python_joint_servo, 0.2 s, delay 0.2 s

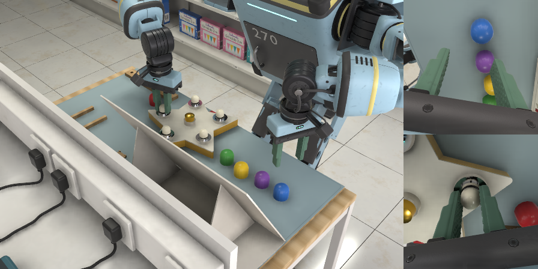R joints 131 33 -115 111 -84 70 56, 456 -140 65, 0 1 -100, 30 -95 -1, 22. L joints 126 61 -100 120 94 -87 -54, 432 283 118, 0 0 -100, 92 -39 0, 51. Torso joints 417. Base. Camera 1117 694 809, -55 -56 -62, -71 71 -1
right.servo_j([2.280, 0.582, -2.006, 1.938, -1.459, 1.221, 0.985])
right.gripper.move(0.022)
left.servo_j([2.202, 1.067, -1.738, 2.096, 1.642, -1.518, -0.950])
left.gripper.move(0.051)
torso.move(0.417)
base.move(0.000, 0.000, 0.000)

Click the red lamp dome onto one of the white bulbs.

right.servo_j([2.308, 0.572, -2.039, 1.938, -1.439, 1.196, 1.865])
right.gripper.move(0.017)
left.servo_j([2.205, 1.067, -1.737, 2.097, 1.644, -1.520, -0.949])
